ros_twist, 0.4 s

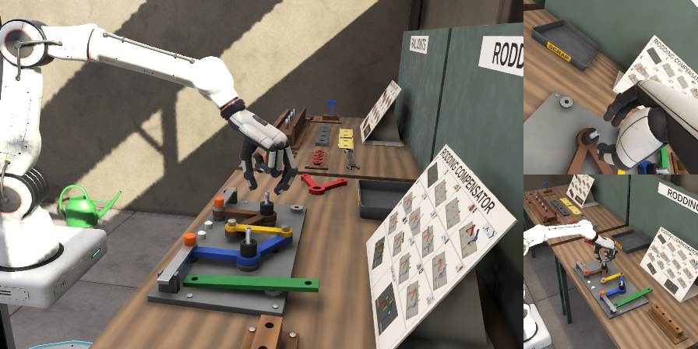R 663 123 980, 0 -2 -100, 99 -10 0, 46, tips 21 33 176, 34 100 178, 9 100 178, -14 57 94, -30 56 84. Base. Camera 796 -900 1341, -13 94 -31, 99 15 2

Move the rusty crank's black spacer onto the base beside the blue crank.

twist: {linear: {x: 0.000, y: 0.025, z: -0.069}, angular: {x: 0.00, y: 0.00, z: 0.12}}
gripper: {position: 0.046}
thumb: {thumb_x: 0.000, thumb_y: 0.000, thumb_z: 0.000}
index: {index_x: 0.000, index_y: 0.000, index_z: 0.000}
middle: {middle_x: 0.000, middle_y: 0.000, middle_z: 0.000}
ring: {ring_x: 0.000, ring_y: 0.000, ring_z: 0.000}
little: {little_x: 0.000, little_y: 0.000, little_z: 0.000}
cmd_vel: {linear: {x: 0.000, y: 0.000}, angular: {z: 0.000}}
